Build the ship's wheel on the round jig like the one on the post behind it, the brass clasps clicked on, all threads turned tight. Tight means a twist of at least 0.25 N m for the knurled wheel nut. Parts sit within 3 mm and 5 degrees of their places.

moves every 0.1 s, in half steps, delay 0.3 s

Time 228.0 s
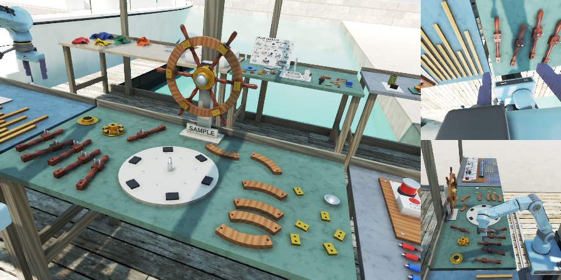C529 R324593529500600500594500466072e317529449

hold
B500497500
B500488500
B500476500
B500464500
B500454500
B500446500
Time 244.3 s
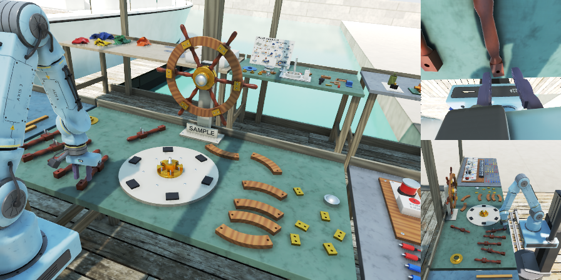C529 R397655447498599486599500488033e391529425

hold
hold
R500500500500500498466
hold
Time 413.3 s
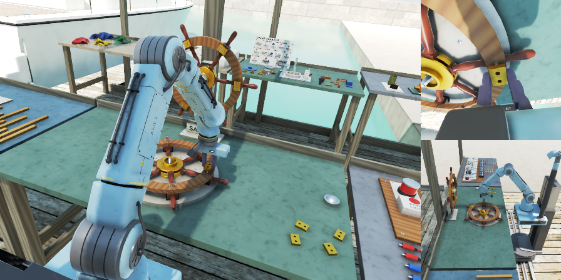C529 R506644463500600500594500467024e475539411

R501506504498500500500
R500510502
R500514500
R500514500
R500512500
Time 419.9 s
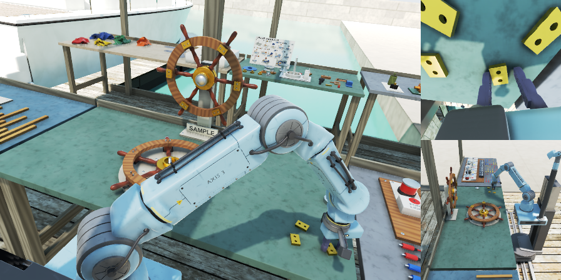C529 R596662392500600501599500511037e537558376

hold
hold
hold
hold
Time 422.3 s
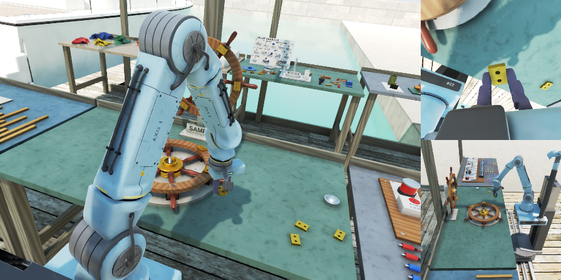C529 R512639422501600501590499543024e485524380

R373498548500486500500
R371498549500488500500
R369500549500488500500
R371502549500486500500
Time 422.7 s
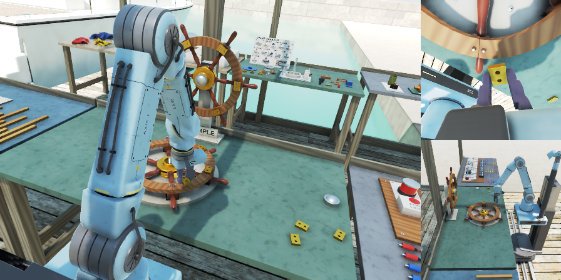C529 R483639432500600501585499553024e473523384

R375504546498488502500
R394508540500492502500
R423514528500494500500
R460518515
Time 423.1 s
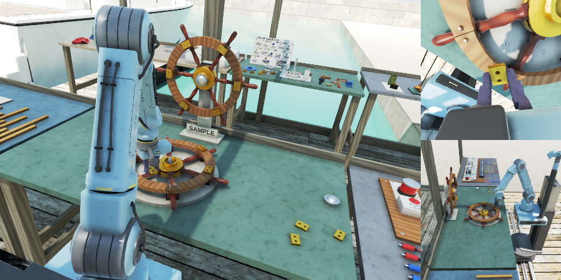C529 R455639443501600500579499561024e461524391

R485520508
R498514502
R500506500
hold
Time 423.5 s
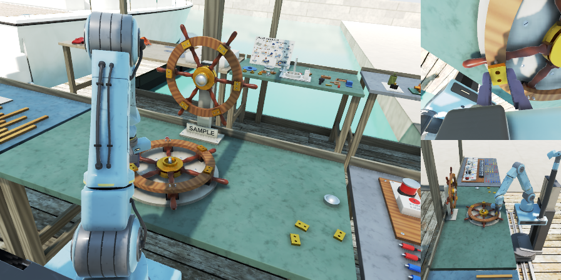C529 R440642448501600500577500564024e453528397

hold
R500500500
hold
R500502500500498500500
R500504498
R500510498
R500514500
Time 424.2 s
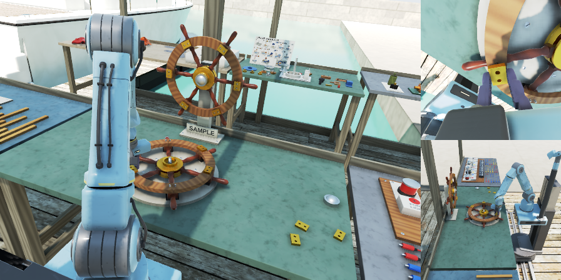C529 R440644448500600500577500564024e453529399

R500514500
R500512500
hold
hold
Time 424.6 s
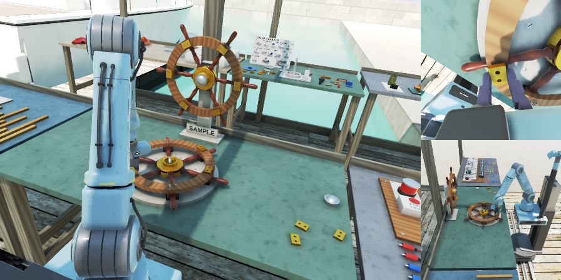C529 R440646448500600500576500565024e453530400

R500502500500500500512
hold
hold
hold
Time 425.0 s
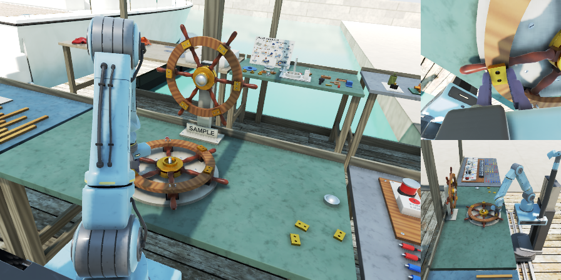C529 R440648448500600500576500565024e453531402

hold
R496496499
R494492497
R496484497
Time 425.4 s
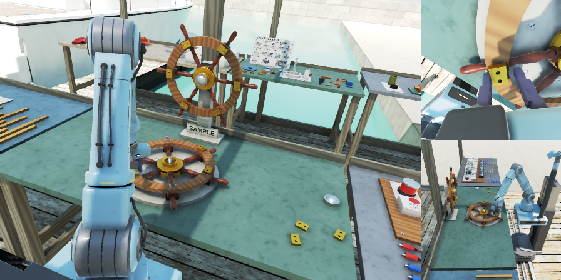C529 R440648448500600500576500565037e453531402

R504480499
R518488512
R527502521
R520514518500500502500
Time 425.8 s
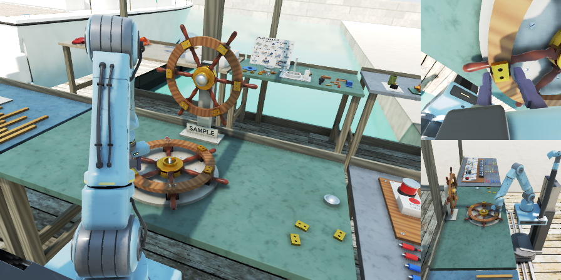C529 R439645447500600500576500565037e452530400

R507522505
R500526500
R500538500
R502538500
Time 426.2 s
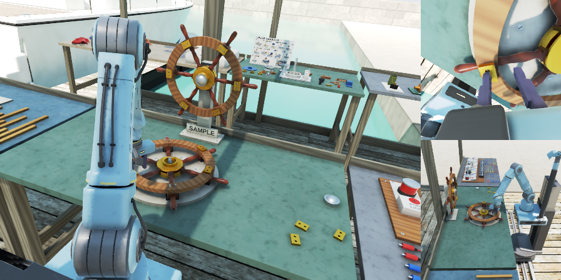C529 R443646450499600500576500565037e455530401

R502540500
hold
hold
R502522500
